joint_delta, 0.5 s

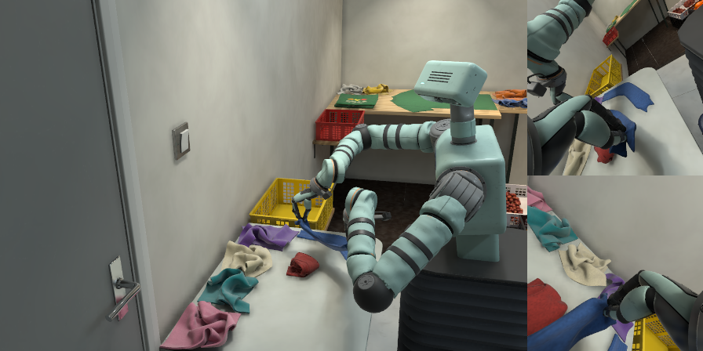R joints 82 41 -76 108 72 -100 121, 520 -45 254, 3 0 -100, 100 -3 3, 0, tips 12 31 105, 18 42 105, 5 41 106. L joints 40 48 -40 141 80 -92 46, 337 71 253, 1 -3 -100, -47 88 -3, 0, tips 12 -31 105, 17 -40 105, 6 -40 105. Torso joints 226. Base. Camera 160 1434 997, 29 -89 -36, -95 -30 -3

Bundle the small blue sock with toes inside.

R451642518571471577418500t503523490i499486493m499492496 L591351402432441426609500t503476490i499512494m498508496 B500500500
